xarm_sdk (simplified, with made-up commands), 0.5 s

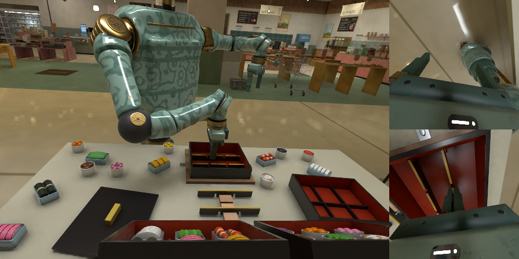R 361 -50 30, 0 1 -100, -67 74 0, 3. L 291 399 209, -1 0 -100, 0 -100 0, 110. Base. Camera 707 -640 447, -54 73 -42, 78 62 7
right.set_servo_cartesian([361.1, -49.5, 29.6, 179.7, 0.4, -138.0])
right.set_gripper_position(20)
left.set_servo_cartesian([290.9, 398.8, 208.9, 179.9, 0.4, 0.0])
left.set_gripper_position(850)
base.move(0.0, 0.0, 0.0)

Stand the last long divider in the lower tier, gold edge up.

right.set_servo_cartesian([361.4, -49.4, 28.2, 179.7, 0.3, -138.0])
right.set_gripper_position(121)
left.set_servo_cartesian([290.8, 398.5, 208.8, 179.9, 0.4, 0.0])
base.move(-0.1, 0.2, 0.0)
